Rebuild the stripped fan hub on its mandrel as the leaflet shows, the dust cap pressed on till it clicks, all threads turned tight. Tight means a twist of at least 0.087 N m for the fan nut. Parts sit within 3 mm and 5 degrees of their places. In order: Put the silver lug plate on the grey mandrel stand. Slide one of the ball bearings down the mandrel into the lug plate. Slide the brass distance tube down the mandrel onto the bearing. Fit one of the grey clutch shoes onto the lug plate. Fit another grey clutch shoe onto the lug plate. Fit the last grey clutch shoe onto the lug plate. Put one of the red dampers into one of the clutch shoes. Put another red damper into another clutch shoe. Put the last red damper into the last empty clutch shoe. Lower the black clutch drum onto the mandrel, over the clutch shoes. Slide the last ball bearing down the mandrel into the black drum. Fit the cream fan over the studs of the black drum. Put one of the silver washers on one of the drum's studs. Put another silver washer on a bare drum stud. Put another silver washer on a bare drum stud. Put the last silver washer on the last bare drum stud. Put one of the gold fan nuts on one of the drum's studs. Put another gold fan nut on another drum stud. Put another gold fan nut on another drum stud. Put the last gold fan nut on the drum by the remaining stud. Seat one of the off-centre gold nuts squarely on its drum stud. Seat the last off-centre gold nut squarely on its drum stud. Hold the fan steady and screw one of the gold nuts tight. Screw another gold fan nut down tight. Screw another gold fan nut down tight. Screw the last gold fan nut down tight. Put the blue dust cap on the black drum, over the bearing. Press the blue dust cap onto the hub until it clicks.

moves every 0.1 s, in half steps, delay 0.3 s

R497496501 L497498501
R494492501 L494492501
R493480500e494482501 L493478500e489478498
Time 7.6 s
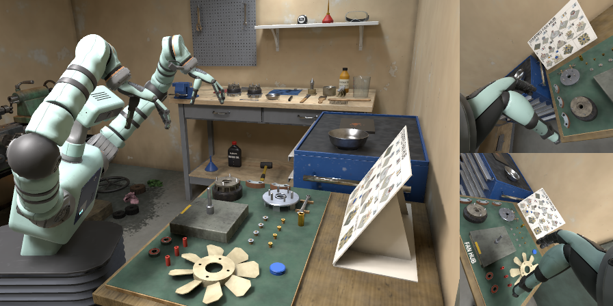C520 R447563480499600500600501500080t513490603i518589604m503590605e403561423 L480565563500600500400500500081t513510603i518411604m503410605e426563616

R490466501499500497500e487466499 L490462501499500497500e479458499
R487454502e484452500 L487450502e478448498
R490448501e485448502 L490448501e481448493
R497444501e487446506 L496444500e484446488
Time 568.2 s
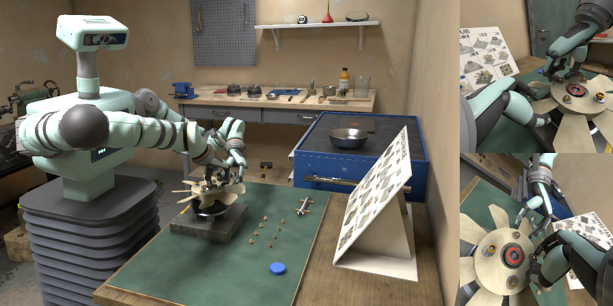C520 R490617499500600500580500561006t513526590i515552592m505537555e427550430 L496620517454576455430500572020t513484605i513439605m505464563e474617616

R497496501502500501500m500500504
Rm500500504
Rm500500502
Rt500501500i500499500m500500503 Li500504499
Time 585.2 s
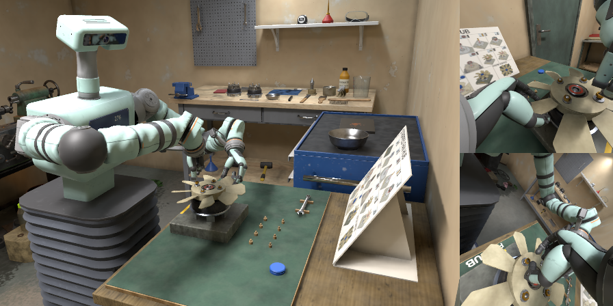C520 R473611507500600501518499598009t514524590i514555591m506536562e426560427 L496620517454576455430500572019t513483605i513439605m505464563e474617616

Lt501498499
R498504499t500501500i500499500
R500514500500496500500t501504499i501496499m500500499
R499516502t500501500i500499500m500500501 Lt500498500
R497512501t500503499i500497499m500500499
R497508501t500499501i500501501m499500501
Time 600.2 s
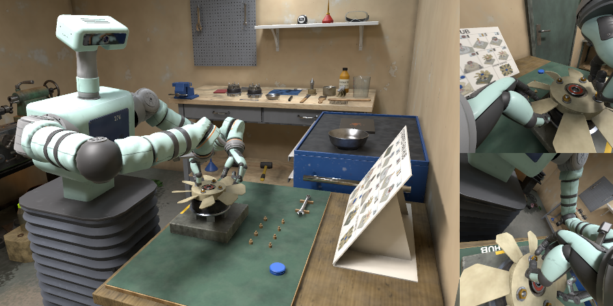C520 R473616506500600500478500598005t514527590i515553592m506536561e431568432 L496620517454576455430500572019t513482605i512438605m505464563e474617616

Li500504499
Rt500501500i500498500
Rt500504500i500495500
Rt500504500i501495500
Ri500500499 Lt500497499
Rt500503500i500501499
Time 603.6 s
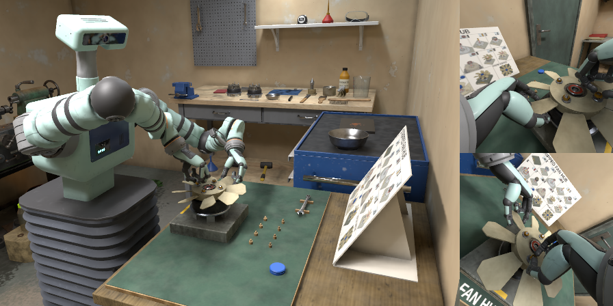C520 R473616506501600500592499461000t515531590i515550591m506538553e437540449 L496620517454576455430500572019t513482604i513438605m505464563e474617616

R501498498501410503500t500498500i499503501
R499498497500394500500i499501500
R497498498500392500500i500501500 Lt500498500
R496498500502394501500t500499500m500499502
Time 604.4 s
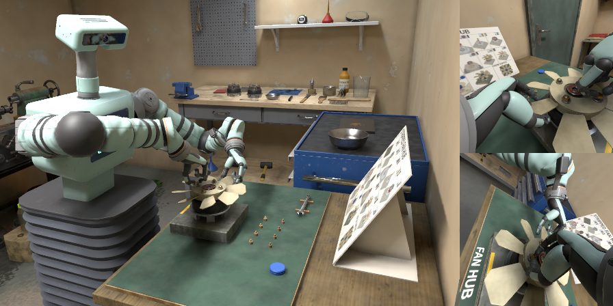C520 R473616506498600498580502560004t515528590i515552591m506538553e424553428 L496620517454576455430500572020t512483605i512439605m505464563e474617616

R498498503503392502500 Lt501498500i501504499
R498498503502420501500i500499500
R498496503502464501500 Lt501497500
Lt500497500
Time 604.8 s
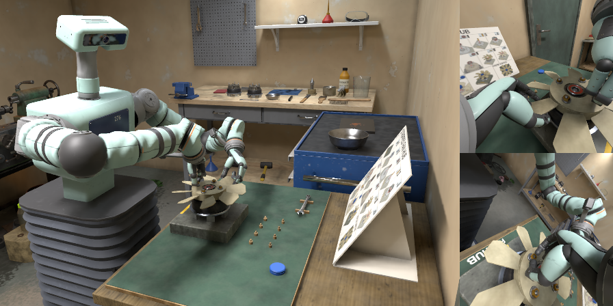C520 R474616506500600499514501599005t515527590i515552591m506537558e427564427 L496620517454576455430500572020t512483605i512439606m505464563e474617616

Li500503500
Rm500500502
Ri500501500m500500503
Rt500503500i500497500m499500504
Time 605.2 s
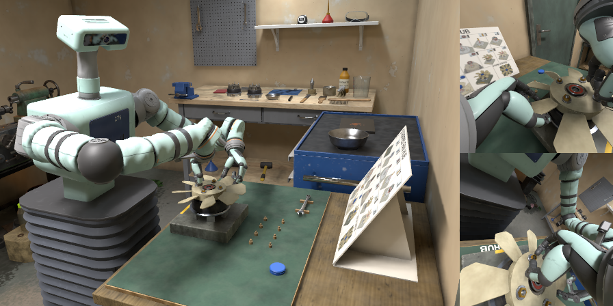C520 R474616506499600500478500597004t515527590i515552591m506537558e431568432 L496620517454576455430500572020t513483605i513439605m505464563e474617616

Rt500504500i500496500 Lt500497499
Rt500504500
Rt500503500i500501500m500500501 Li500503499
Rt500503500
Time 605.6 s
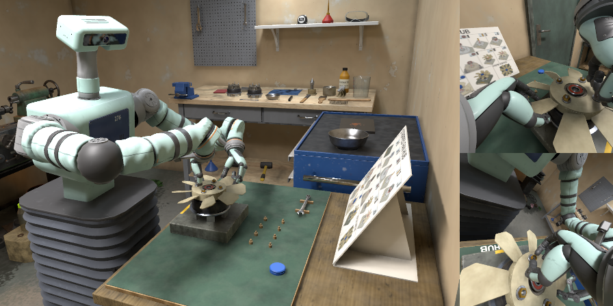C520 R474616506499600500478500598004t515527590i515552591m506537560e431568432 L496620517454576455430500572020t513483605i513439606m505464563e474617616

Rt500498500i500499500
Rt500500499i501496499m500500499
Rt500501498i501495498m500500497
Ri501495498
R497498498501506498500t500503499m500500497
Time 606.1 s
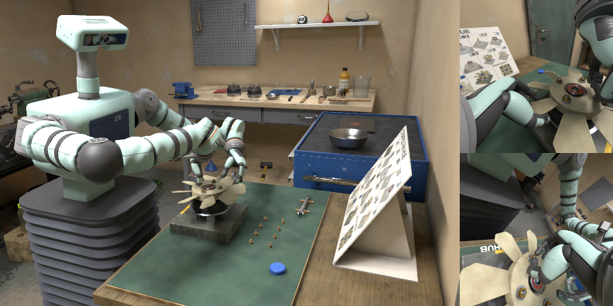C520 R474616506499600500478500598000t515531590i515551592m505537562e431568432 L496620517454576455430500572019t513482604i513439605m505464563e474617616

R497498498501520498500i500495498m500500497
R498498496500550500500t501504498
R498500496500580500500t501505498i501494497m500500497
R498500496500592500500i501493497
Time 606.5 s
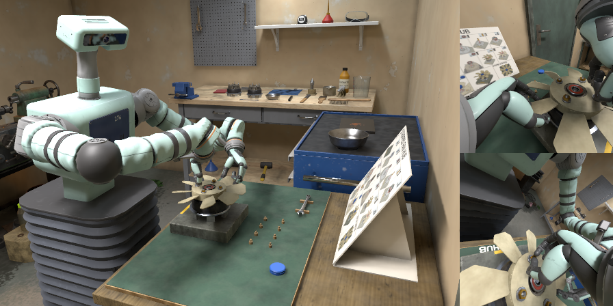C520 R474616507500600500482500598000t515531590i516550592m505537559e431568432 L496620517454576455430500572019t513482604i513439605m505464563e474617616

R497498498500592500500m500500498
R497498498501594498500m500500498 Lt500498501
R497498498501594498500
R497498498503592499500m500501498
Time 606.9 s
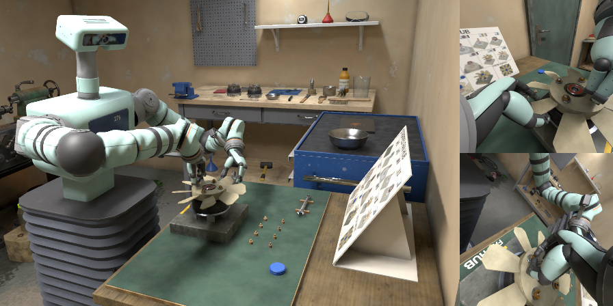C520 R474616506499600499540501592000t515531590i515550592m505537556e425562426 L496620517454576455430500572019t513482604i513439605m505464563e474617616

R498498499503594499500 Li501504500
R497498501501594498500
R497498501498594499500
R497500501500594500500 Lt499496499
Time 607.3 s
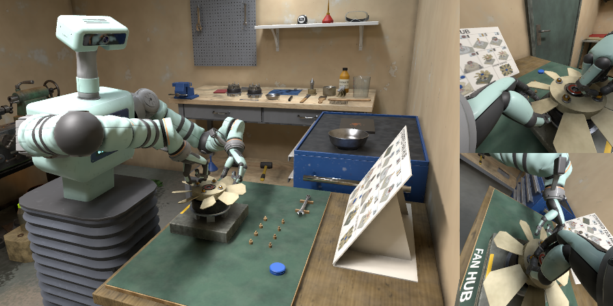C520 R473616506499600500590501543000t515531590i515549592m505537553e425552428 L496620517454576455430500572020t513483605i513438605m505464563e474617616

R497500501498584499500
R497498501498550499500
R498498499498518499500 Lt500497499
hold
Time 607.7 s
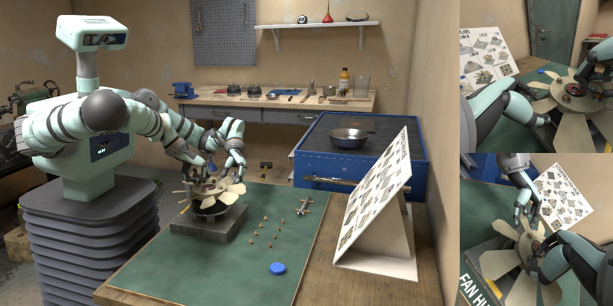C520 R473616506499600501597501474000t515530590i515548591m505538553e434545441 L496620517454576455430500572019t512483605i513438606m505464563e474617616

Lt500498499i500504499
R498498499500496500500t500504498i501496498
R498498499500482500500t500501499i500499499
R500498500500462500500t500499500i500501500 Lt500499500
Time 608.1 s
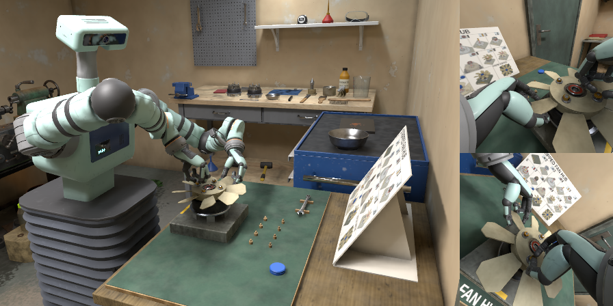C520 R473616506500600500592500460000t515530590i515548592m505538553e437541449 L496620517454576455430500572018t512482604i513438606m505464563e474617616

R500498500500432500500t500498500i500502500
R498498499500406500500t500498500i500503500
R497498498500394500500t500498500
R497500498500392500500i500502500m500499504
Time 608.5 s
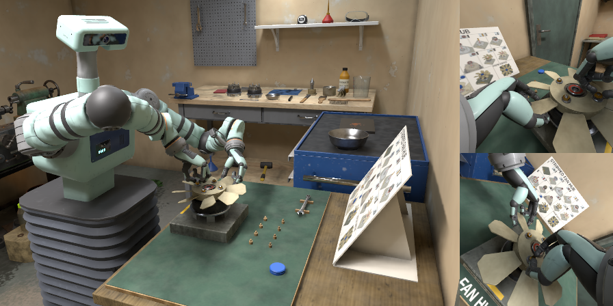C520 R473616506500600500598500481001t515529590i515548591m505538553e436543444 L496620517454576455430500572019t512482604i513439605m505464563e474617616

R498498499500396500500m500499506
R499496502502400501500 Li500504500
R502498501503400499500i499501500
R502496501503398499500 Lt501499501
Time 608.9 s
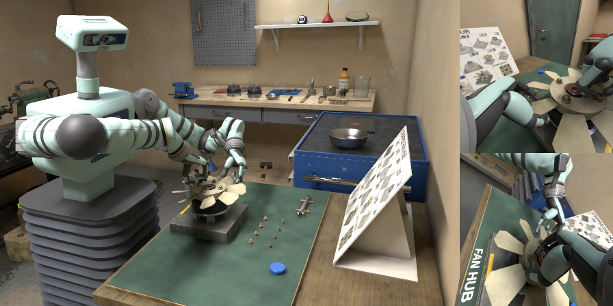C520 R473616506499600499583502556005t515527590i515552591m505537555e426554428 L496620517454576455430500572019t512482604i513439605m505464563e474617616

R500496504502396501500
R497498505502396501500
R498498503502428501500i500499500
R498498503502472501500m500500502
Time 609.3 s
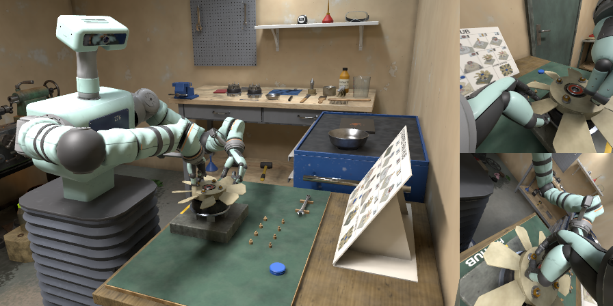C520 R474616506500600499520501598006t515527590i515553592m505537559e425560426 L496620517454576455430500572020t513483605i513439606m505464563e474617616

Lt500497499i500503499
hold
Rm500500502 Lt500497499
hold
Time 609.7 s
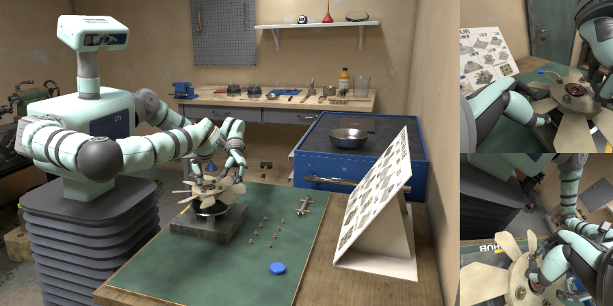C520 R474616507500600500478500597005t515527590i515552592m505537560e431567432 L496620517454576455430500572020t513484605i513439606m505464563e474617616

Rt500504500i501496500 Lt500497500
Ri501495500m500500501
Ri501495500
Rt500503500i500501500 Lt499497500
hold
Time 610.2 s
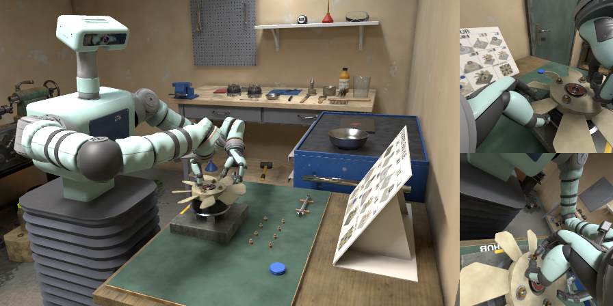C520 R474616507500600500478500598004t515527591i515552592m505536562e431567432 L496620517454576455430500572019t513483604i512439605m505464563e474617616

Rt500500499i500497498
Rt500501498i501493497m500500498
Rt500503497i501491496m500500497
R497498498500502500500
R497498498500506500500t500504498i501493497m500500497 Lt500498499
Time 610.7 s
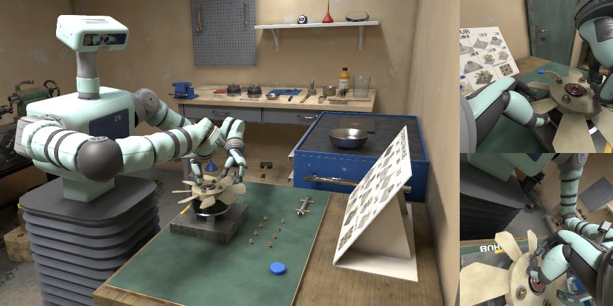C520 R474616507500600500478500598000t515531590i515550592m505536562e431567432 L496620517454576455430500572019t512483605i512439605m505464563e474617616

R498498496500524500500m500500497
R498498496500558500500 Li501504500
R498498496500584500500m500500497
R498498496500594500500
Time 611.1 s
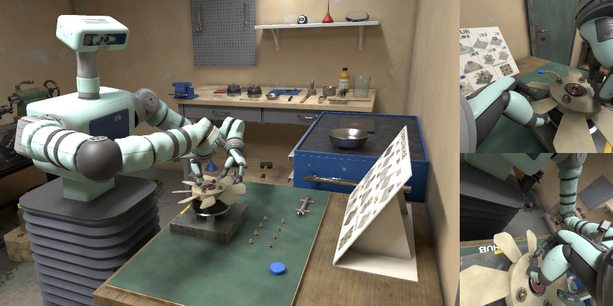C520 R474616507500600500482500598000t515530590i515549592m505536559e431567432 L496620517454576455430500572019t513483604i512439605m505464563e474617616

R498498496501594498500
R497498498503594499500m500500498 Lt500498500
R496498500503594499500
R496498500501592498500
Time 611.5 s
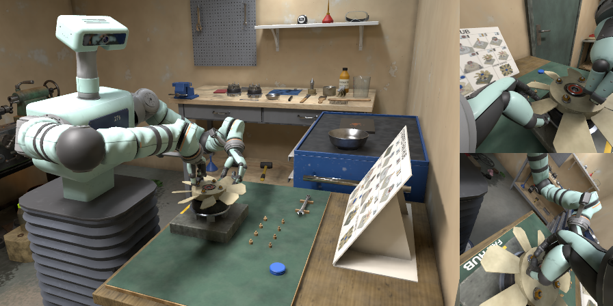C520 R474616506499600499544502590000t515530589i515549592m505537555e425559427 L496620517454576455430500572019t513482604i513439606m505464563e474617616

R496496500501594498500m500501499
R497496501501594498500
R497498501501594498500 Li500503499
R496498502500594500500e547448588
